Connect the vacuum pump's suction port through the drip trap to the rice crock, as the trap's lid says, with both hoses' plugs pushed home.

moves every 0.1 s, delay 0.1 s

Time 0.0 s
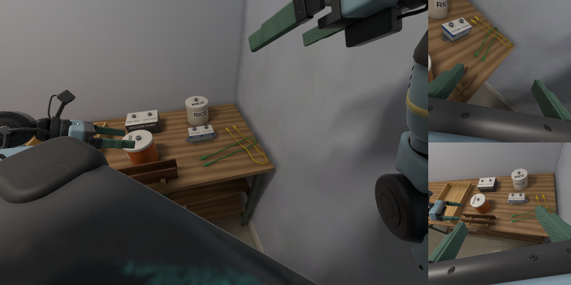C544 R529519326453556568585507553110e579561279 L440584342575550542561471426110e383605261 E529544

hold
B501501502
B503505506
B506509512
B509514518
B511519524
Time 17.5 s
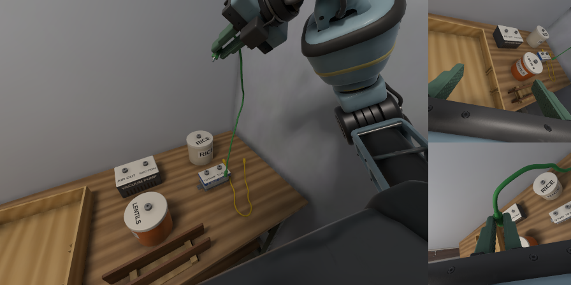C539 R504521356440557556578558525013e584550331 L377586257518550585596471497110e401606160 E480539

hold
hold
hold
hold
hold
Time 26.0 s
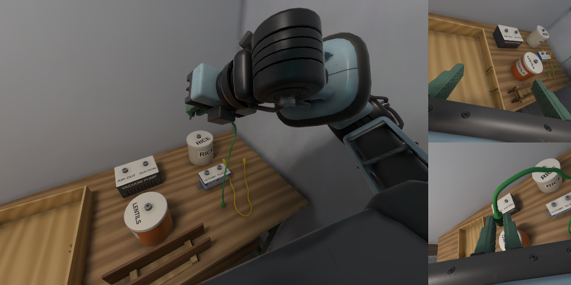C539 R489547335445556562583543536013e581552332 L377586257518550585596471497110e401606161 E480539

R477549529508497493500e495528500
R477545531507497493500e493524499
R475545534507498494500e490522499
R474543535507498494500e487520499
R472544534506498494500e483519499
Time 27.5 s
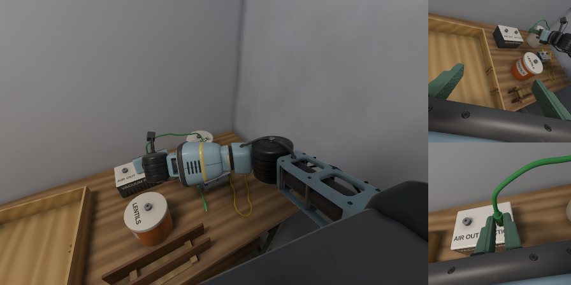C539 R435618374455551573586501552013e538576327 L378586257518550585596471497110e401606160 E480539

R471519498e463502481
R480512498501500500500e475501486
R488506498e484499491
R495504499
hold
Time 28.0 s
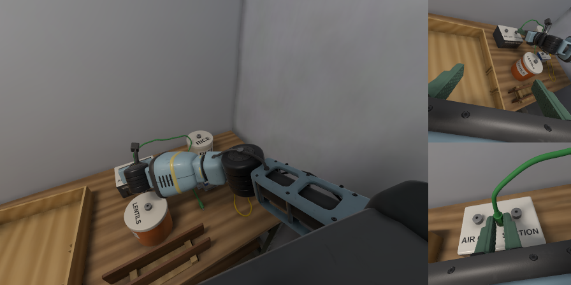C539 R423627373456550574585499552013e520577319 L377586257518550585596471497110e401606161 E480539

hold
hold
R502500506
R503501512500500499500e498495501
R505503517e496491501
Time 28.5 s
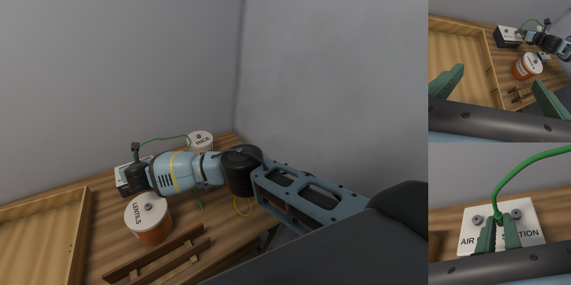C539 R423627375456550574585499552013e519577319 L377586257518550585596471497110e401606161 E480539

R505503519e496491501
R505502519e495493500
R504502516e496497499
R502501510
hold
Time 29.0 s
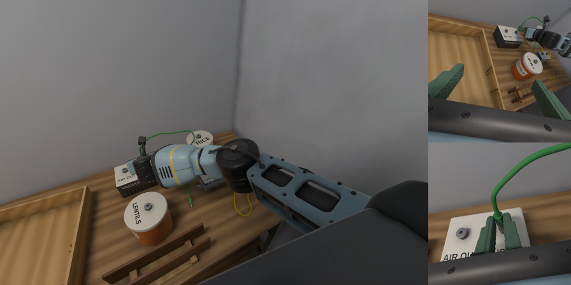C539 R425628384456551574585499552013e517573318 L377586257518550585596471497110e401606161 E480539

R501501500
hold
hold
hold
hold
R500500500501500500500
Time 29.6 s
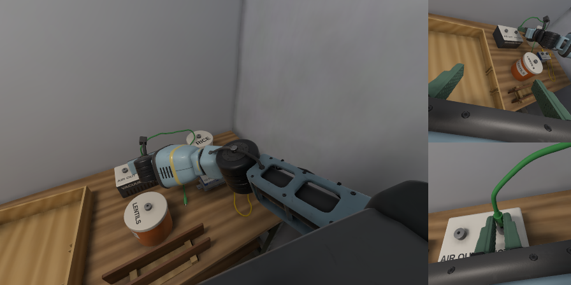C539 R426629384456551574585498552013e517573318 L377586257518550585596471497110e401606161 E480539

R499501500502500500500
R499503499502500501500
R500504499
R501505500500500500500
R500505500
